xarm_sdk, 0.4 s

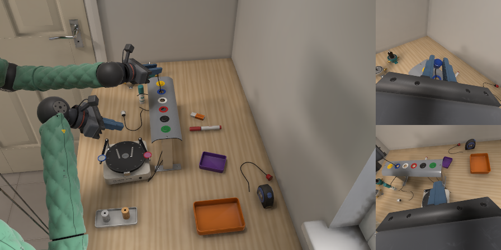R 538 -36 282, 81 -8 -58, -10 -100 -1, 0. L 770 181 287, 91 24 -34, 25 -97 -1, 21. Base. Camera 341 -825 1078, 35 61 -71, 88 -48 1
right.set_servo_cartesian([537.5, -35.8, 281.7, -179.4, -54.3, -6.2])
right.set_gripper_position(0)
left.set_servo_cartesian([770.1, 180.6, 286.8, -179.0, -70.1, 13.6])
left.set_gripper_position(159)
base.move(0.0, 0.0, 0.0)

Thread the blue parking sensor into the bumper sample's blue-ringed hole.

right.set_servo_cartesian([537.5, -36.2, 281.9, -179.4, -54.4, -6.2])
left.set_servo_cartesian([773.1, 169.3, 227.7, -178.7, -70.0, 13.3])
left.set_gripper_position(3)
